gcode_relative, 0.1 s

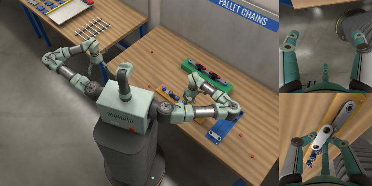R 342 -318 915, 0 -1 -100, -92 40 0, 24, tips 0 -35 151, 8 6 148, -13 7 148. L 332 360 1009, 0 0 -100, 0 -100 0, 142, tips 0 82 147, 71 -41 147, -71 -41 147. Base. Camera -574 -346 2294, 51 23 -83, 35 -94 -4

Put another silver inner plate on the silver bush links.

T1 G91 G1 X5.8 Y21.8 Z0.9 A0.0 B-0.2 C0.0 S9.2
